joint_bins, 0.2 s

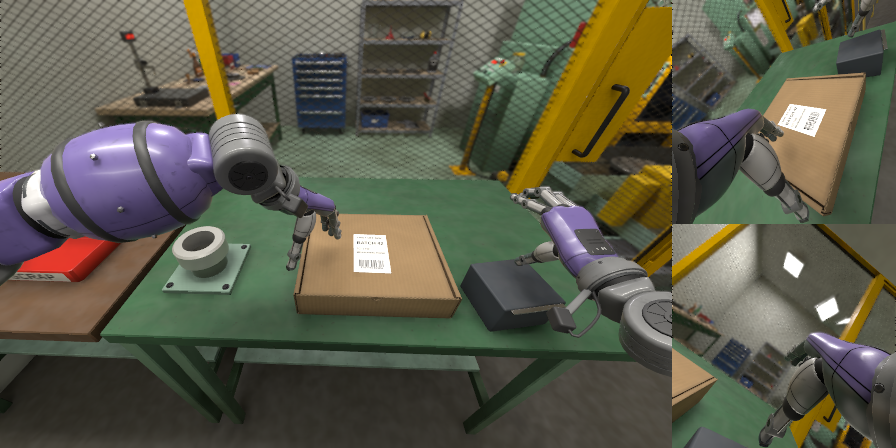R joints 62 91 -63 128 140 45 -61, 526 -338 165, 79 -2 -61, 61 4 79, 96, tips 15 -13 123, 21 106 124, 4 106 125, -13 107 122. L joints 110 39 -79 110 70 -70 34, 507 37 138, -7 4 -100, -78 63 8, 96, tips 15 12 123, 21 -106 124, 4 -107 125, -13 -107 122. Torso joints 418. Base. Head 0 39. Camera 177 0 460, 78 0 -63, 0 -100 0

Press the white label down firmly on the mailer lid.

128 128 128 128 128 128 128 255 128 128 128 128 128 128 128 128 128 128 128 128 129 148 135 131 134 124 125 255 128 128 128 128 128 128 128 128 128 128 128 128 128 128 128 128 128 128
